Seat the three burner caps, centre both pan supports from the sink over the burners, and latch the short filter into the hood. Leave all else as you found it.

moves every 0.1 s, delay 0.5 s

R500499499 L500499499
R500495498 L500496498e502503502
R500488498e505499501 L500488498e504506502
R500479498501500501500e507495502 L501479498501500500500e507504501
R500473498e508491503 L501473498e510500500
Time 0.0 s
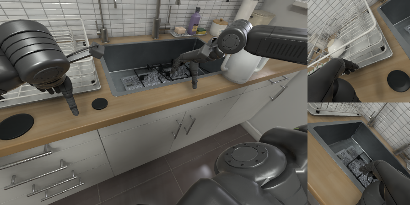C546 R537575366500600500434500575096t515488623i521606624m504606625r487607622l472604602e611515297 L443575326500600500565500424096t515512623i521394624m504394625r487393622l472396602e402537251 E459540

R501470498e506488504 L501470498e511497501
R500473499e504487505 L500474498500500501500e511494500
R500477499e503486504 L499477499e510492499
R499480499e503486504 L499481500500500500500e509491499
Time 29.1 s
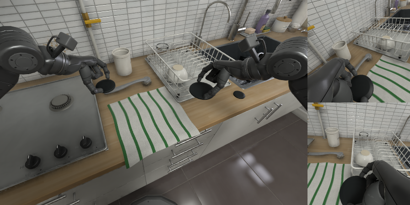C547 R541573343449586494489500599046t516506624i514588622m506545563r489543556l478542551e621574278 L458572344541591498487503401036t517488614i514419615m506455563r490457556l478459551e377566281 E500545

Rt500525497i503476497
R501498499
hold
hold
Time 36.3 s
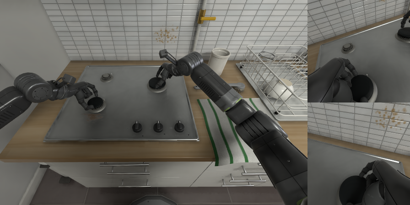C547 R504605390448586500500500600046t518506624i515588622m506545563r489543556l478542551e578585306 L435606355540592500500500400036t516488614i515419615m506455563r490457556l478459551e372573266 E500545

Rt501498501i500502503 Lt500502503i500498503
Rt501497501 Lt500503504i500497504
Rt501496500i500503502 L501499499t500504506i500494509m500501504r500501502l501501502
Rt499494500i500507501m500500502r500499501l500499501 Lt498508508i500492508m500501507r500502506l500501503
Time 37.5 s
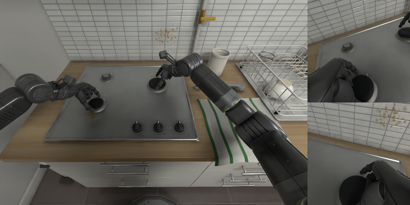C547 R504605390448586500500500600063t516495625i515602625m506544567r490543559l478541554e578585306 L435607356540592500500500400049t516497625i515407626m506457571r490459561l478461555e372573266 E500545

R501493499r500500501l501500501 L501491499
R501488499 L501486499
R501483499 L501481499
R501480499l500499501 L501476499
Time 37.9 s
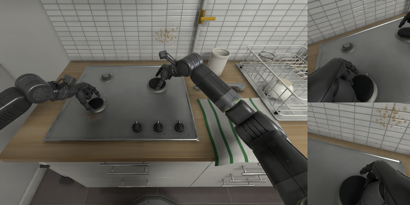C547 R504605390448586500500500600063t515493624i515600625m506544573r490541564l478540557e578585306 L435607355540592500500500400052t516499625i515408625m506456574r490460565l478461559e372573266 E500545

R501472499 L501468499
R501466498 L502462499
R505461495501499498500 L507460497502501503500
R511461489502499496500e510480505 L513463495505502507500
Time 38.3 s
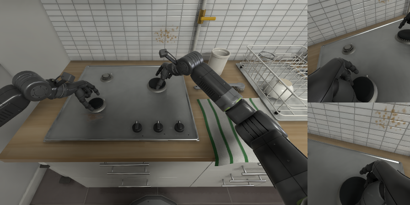C547 R504604390448586500500500600063t515494624i515600625m506544574r490540566l478540559e578584306 L435604356540592500500500400052t515499625i515407625m506457574r490460566l478461560e372572266 E500545

R522468478504499493500e524485498 L520469492508503511500
R533479467506499489500 L525476490510503514500
R539487462507498486500 L528481490510503516500
R539489461507498486500 L526482491510503515500
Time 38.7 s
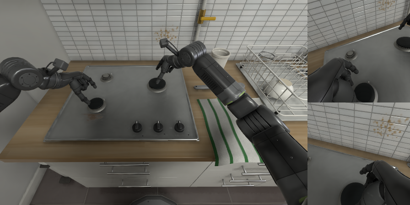C547 R504595390448585500500500600063t515494624i515600625m506544574r490540566l478539560e578580308 L435594355540592500500500400052t515499625i515407625m506457574r490460566l478461560e372569268 E500545

R539490461507498486500 L523484492509503513500
R539489460507498486500 L519486492508503512500
R538489460506498486500 L515489494506502509500
R536490462506498486500 L510492495504502506500
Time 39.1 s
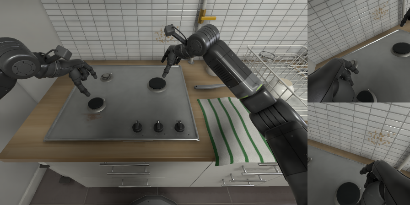C548 R511581384455589503499496600063t515494625i515600625m506544574r490540566l478539560e587574307 L440580354530595507497508400052t515499625i515407625m506457574r490460566l478461560e375566274 E500545

R532491466505498488500 L506496497502501503500
R528493471504498490500
R521494478503499492500
R515496484503499494500e514491486
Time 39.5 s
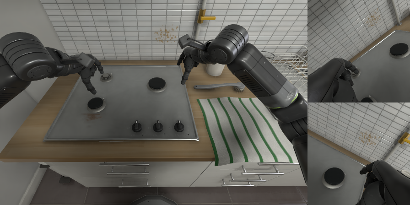C548 R529576367475596514494484598063t515494624i515600625m506544574r490540566l478539560e602572299 L450573351509597521489521403052t515499625i515407625m506457574r490460566l478461560e379565284 E500545

R508497491
R503498496500500499500
hold
hold
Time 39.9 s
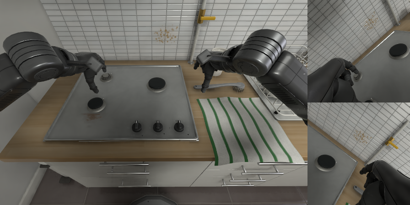C547 R543572354491597522489477597063t515494624i515600625m506544574r490540566l478539560e614568290 L452571350504597524487525404052t515499625i515407625m506457574r490460566l478461560e381564287 E500545

hold
hold
hold
L499499499
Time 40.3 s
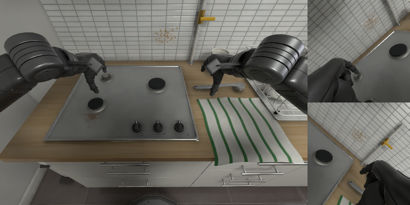C547 R547572350496597524487475596063t515494624i515600625m506544574r490540566l478539560e618566286 L452571350504597524487524404052t515499625i515407625m506457574r490460566l478461560e381564287 E500545

hold
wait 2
B499497499
B498489495
L501499498500500501500 B495477490
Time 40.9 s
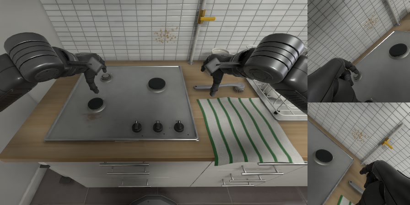C547 R547572350496597524487476596063t515494624i515600625m506544574r490540566l478539560e618566287 L452571350504597524487524404052t515499625i515407625m506457574r490460566l478461560e381564286 E500545

B493465484
B490454479
B488446475
B486440472
B486437471
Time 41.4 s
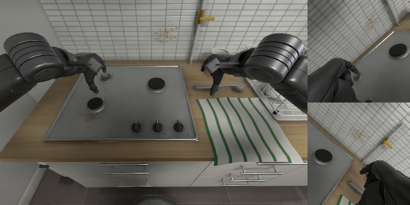C547 R547572350497597524487476596063t515494624i515600625m506544574r490540566l478539560e619566286 L452572350504597524487524404052t515499625i515407625m506457574r490460566l478461560e382564286 E500545

B486436471
B486438472
B487443474
B489451477
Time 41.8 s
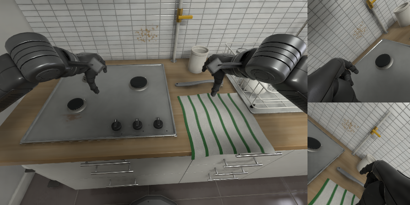C548 R548572350496597524487476596063t515494624i515600625m506544574r490540566l478539560e619566285 L453572350503597524486524404052t515499625i515407625m506457574r490460566l478461560e382564287 E500545

B491459481
R496499500500500499500 B493470486
B496482492
hold
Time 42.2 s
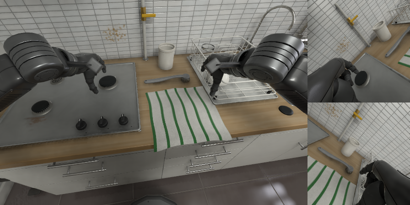C547 R547572350496597524487476596063t515494624i515600625m506544574r490540566l478539560e621566285 L452572350503597524486524404052t515499625i515407625m506457574r490460566l478461560e385564287 E500545

hold
R497499500
hold
hold
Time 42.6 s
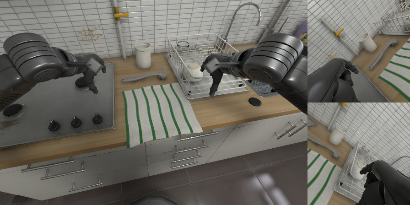C547 R546572350496597524487476596063t515494624i515600625m506544574r490540566l478539560e616566287 L451571350503597524486524404052t515499625i515407625m506457574r490460566l478461560e379564286 E500545

hold
hold
hold
hold
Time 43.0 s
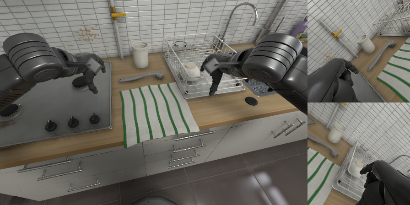C547 R547572350497597524486476596063t515494624i515600625m506544574r490540566l478539560e618566287 L452572350503597524487524404052t515499625i515407625m506457574r490460566l478461560e381564286 E500545

R506500499500502501500t500504500i500495500
R514502500500505502500t500510500i500489499
R522504500499507504500t500510498i500488495
R527505501499509505500t500510493i500489489
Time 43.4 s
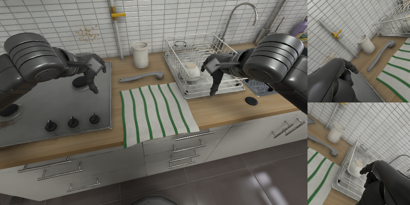C547 R547572350497597524487476596063t515494624i515600625m506544574r490540566l478539560e617566287 L452572350503597524486524404052t515499625i515407625m506457574r490460566l478461560e381564287 E500545

R535507501499512507500t500510486i500495492
R540509502499514508500t500504493i500496492
R543509502499515508500t500503494
R545509502499516508500t500503498i500496497
